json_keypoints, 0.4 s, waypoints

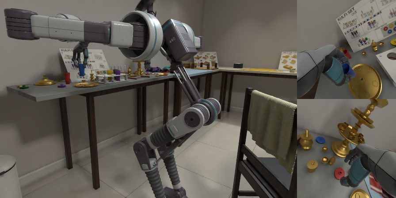R 722 -692 893, 1 -1 -100, 83 -56 2, 60, tips 21 18 153, 34 98 154, 9 98 155. L 620 187 967, 1 0 -100, -99 -15 -1, 32, tips 21 -31 153, 34 -84 154, 8 -84 154. Base. Camera -550 932 1047, 60 -77 -24, -79 -61 0
{"right": {"points": [719.8, -690.6, 1013.3, 688.4, -669.8, 892.5, 754.6, -714.5, 894.1], "thumb": [21.1, 17.7, 153.1], "index": [33.6, 97.9, 154.4], "middle": [8.7, 98.1, 154.6]}, "left": {"points": [619.2, 187.2, 1087.5, 594.5, 183.6, 967.2, 646.4, 191.3, 967.8], "thumb": [20.9, -31.3, 152.6], "index": [34.1, -84.0, 154.3], "middle": [8.2, -84.3, 153.9]}, "base": [0.0, 0.0, 0.000]}

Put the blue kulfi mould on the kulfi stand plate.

{"right": {"points": [720.0, -690.8, 1012.6, 688.4, -669.9, 891.9, 754.8, -714.7, 893.3], "thumb": [21.2, 17.4, 153.1]}, "left": {"points": [595.7, 40.8, 1094.7, 579.3, 35.2, 974.5, 615.2, 47.4, 975.0], "thumb": [24.1, -56.6, 145.2], "index": [31.9, -70.7, 151.1], "middle": [8.6, -72.2, 150.3]}, "base": [0.0, 0.1, 0.000]}
